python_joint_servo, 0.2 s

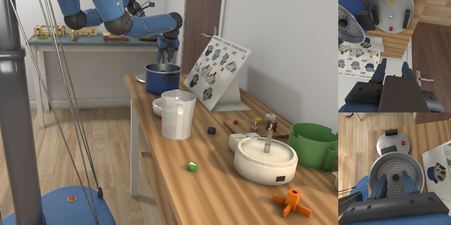R joints -24 24 71 26 -78 120, 554 101 161, 8 51 -86, 99 -14 0, 42. L joints 20 10 102 22 -81 145, 596 319 241, 59 -18 -79, 30 95 0, 45. Torso joints 839. Base. Camera -113 -1240 488, 43 82 -37, 89 -45 5
right.servo_j([-0.417, 0.414, 1.232, 0.462, -1.355, 2.098])
right.gripper.move(0.042)
left.servo_j([0.356, 0.181, 1.774, 0.387, -1.412, 2.529])
left.gripper.move(0.045)
torso.move(0.839)
base.move(0.000, 0.000, 0.000)

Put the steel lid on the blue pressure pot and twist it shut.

right.servo_j([-0.304, 0.349, 1.344, 0.609, -1.414, 1.988])
right.gripper.move(0.062)
left.servo_j([0.353, 0.180, 1.776, 0.385, -1.412, 2.531])
